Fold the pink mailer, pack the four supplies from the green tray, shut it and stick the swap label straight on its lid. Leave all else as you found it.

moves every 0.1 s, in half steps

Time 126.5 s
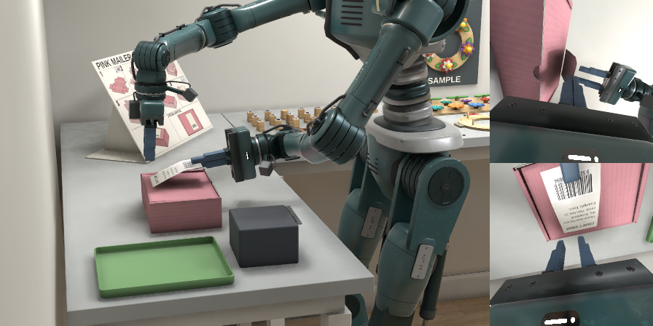C516 R446622673493600499520500402025e482560742 L469625673403514480487401497000e540597614

R528546467 L508530502
R517554483 L508528502
R508554494 L504518500
R504542498 L502504500500500500510
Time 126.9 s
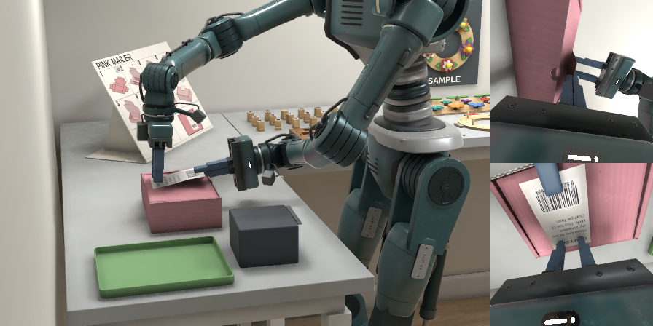C516 R451634669493600499520500402025e484566737 L470631674403514480487401497000e542598616

R500522500 L504496500
R500508500 L510492502
L528494505
L548496510e512508501
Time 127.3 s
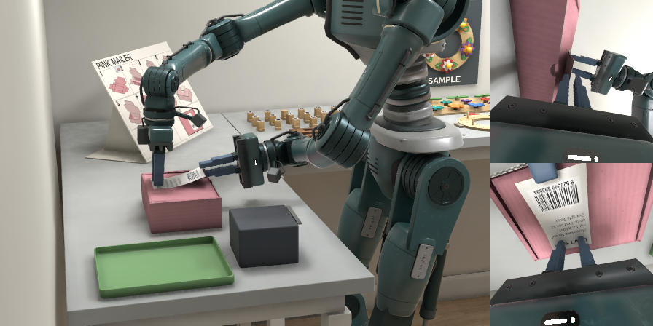C516 R451635668493600499520500402025e485567737 L475629675403514480487401497010e543599615

L559504513e516512503
L553512512e518514507
L530530507
R504508502 L504542500
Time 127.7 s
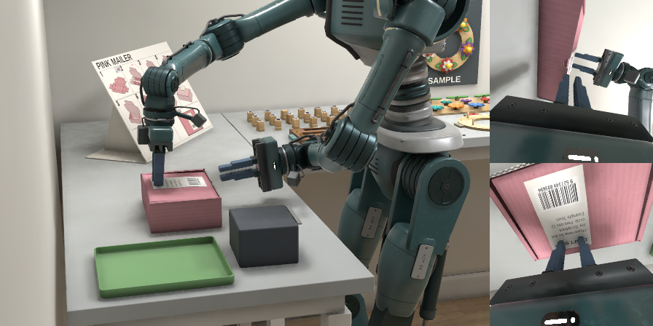C516 R451635668493600499520500402025e485567737 L483634677403514480487401497010e546602617

R518508505e497498512 L482534495
R534508508 L470520495
R544508510 L476508497
R546508510
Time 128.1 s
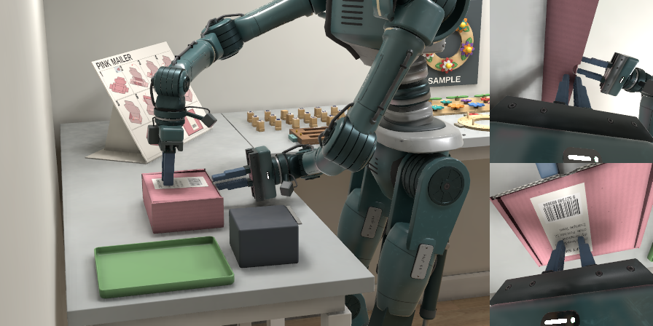C516 R456635670492600498520500402025e484567740 L480637676403513480487401497010e546602618

R546508510
R546508508
R546508510
R544508510
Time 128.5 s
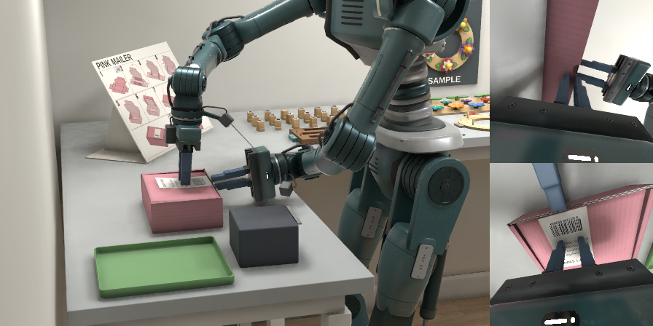C516 R466636672492600498520500402025e485569745 L479637676403514480487401497010e546602618

R544508510
R546508508
R530506505
R514506505
